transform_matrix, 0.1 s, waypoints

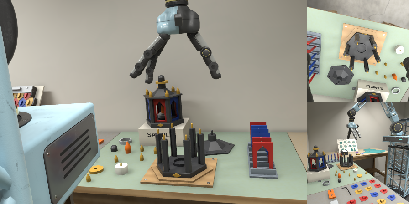R 597 -226 333, 0 0 -100, 0 100 0, 152, tips 0 -92 176, 30 124 157, 0 90 178, -30 124 157. Camera -205 -253 423, 97 13 -20, 12 -99 -8
matrix: -1.000 -0.001 0.000 0.597 -0.001 1.000 0.001 -0.226 0.000 0.001 -1.000 0.333; gripper: 0.152; thumb: 0.000 -0.092 0.176; index: 0.030 0.124 0.157; middle: 0.000 0.090 0.178; ring: -0.030 0.124 0.157

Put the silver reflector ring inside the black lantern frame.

matrix: -1.000 -0.001 0.000 0.616 -0.001 1.000 0.001 -0.211 0.000 0.001 -1.000 0.315; gripper: 0.137; thumb: 0.000 -0.080 0.176; middle: 0.000 0.078 0.178
